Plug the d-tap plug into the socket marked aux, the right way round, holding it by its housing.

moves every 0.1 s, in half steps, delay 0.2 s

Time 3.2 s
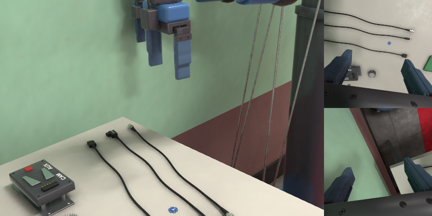C524 R486583561500600500550500413094e553548598 L501565439500600500550500413094e566531479

hold
B501500502
B505501506
B510502511
B515504517
B519505522
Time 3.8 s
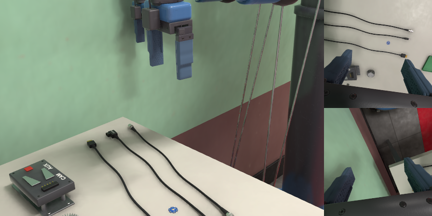C524 R485583559500600500551500414094e552548597 L502564437500600500551500414094e566531478

B523505527
B527506532
B529510536
B530512539
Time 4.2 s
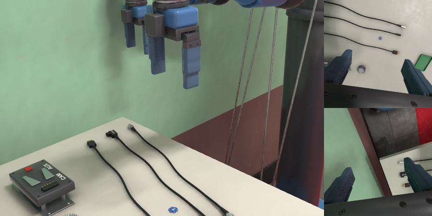C524 R478583544500600500557500418094e544548588 L504565424500600500557500418094e565531470

B532511540
B533510540
R504502480 B534509539
B533507538
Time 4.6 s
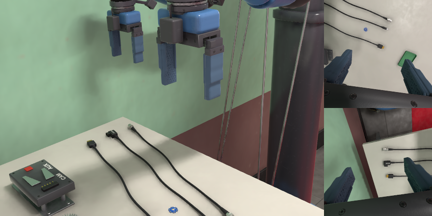C524 R472583525500600499565499424094e531547571 L510563408500600499565499424094e566531456

B532506537
L497502500 B530505534
B527504531
B522504527
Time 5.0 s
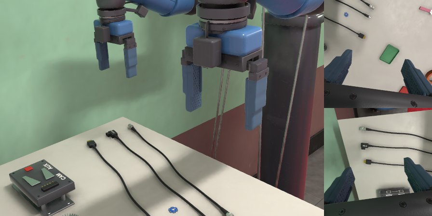C524 R468583492500600500575500434094e520547550 L521565381500600500575500434094e570530440

B519504523
B515503518
B511502513
B506502507
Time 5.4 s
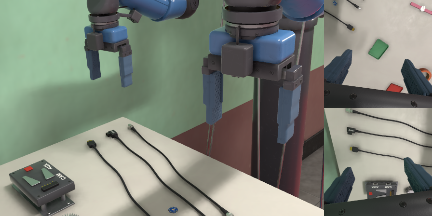C524 R466583476500600500580500440094e513547536 L528564370500600500580500440094e572530431

hold
hold
hold
hold
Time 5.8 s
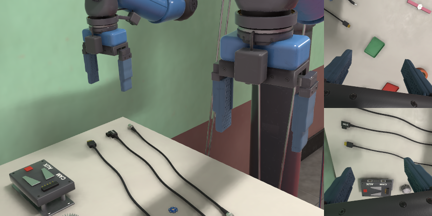C524 R466583472500600500581500442094e512547531 L530565366500600500581500441094e573530428

hold
hold
R499510504500502500460
R498518519500506500460
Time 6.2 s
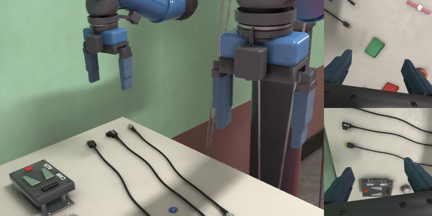C524 R466583472500600500581500441094e512547532 L530564367500600500581500441094e573530428

R495532537500510500460
R492548555500514500500
R488558565500518500500
R488562570502520501466 L501504496
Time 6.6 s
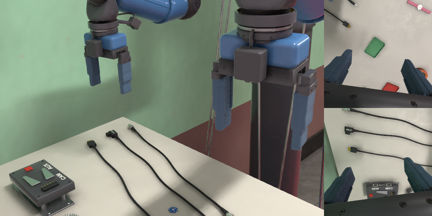C524 R465587477500600500578500438094e514548535 L530564367500600500581500441094e573530428

R486564571502520501500
R486566571502520501500
R487568567502520501500
R491572559502522501500
